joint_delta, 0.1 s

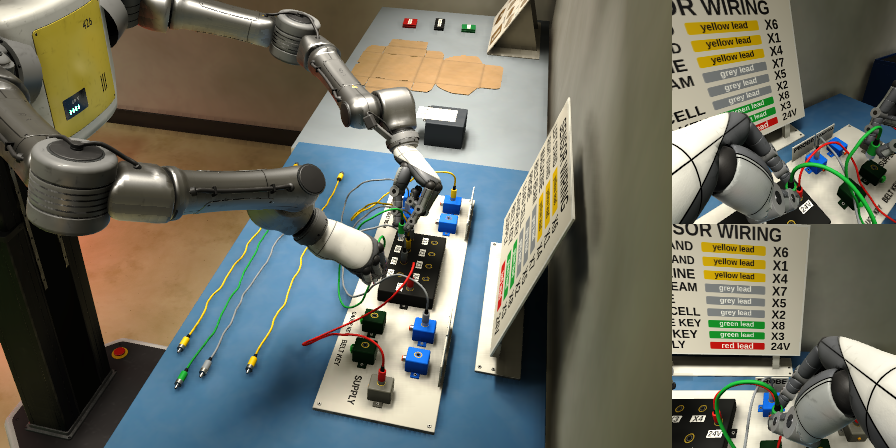R joints 76 56 -85 91 -136 39 -73, 737 -150 157, 21 47 -86, 94 -33 5, 1, tips 17 39 135, 18 63 136, 7 49 68, -11 46 60. L joints 67 36 -69 80 77 -36 45, 767 4 159, -19 -51 -84, -94 35 0, 1, tips 16 -38 135, 18 -61 137, 7 -48 68, -11 -46 61. Torso joints 820. Base. Camera 908 -1108 926, -20 80 -57, 97 24 1

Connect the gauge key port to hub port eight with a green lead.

R458472515476443484535499t501513496i502487496m500500500r500500501 L478470496452511533459499t502485495i502516494m500500500r500500500 B500500500
